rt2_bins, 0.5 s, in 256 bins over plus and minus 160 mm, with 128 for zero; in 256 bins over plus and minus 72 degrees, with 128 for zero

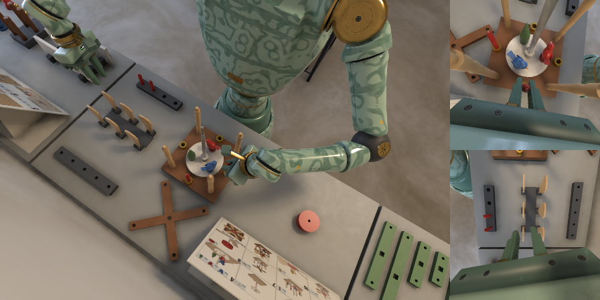R 416 -326 227, 2 23 -97, 97 23 8, 24. L 400 133 107, 0 -51 -86, -100 1 0, 13. Base. Camera 642 237 832, -36 -18 -92, -54 84 5

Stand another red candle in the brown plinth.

0 128 128 128 128 128 128 200 127 128 123 128 128 128 253 128 128 128
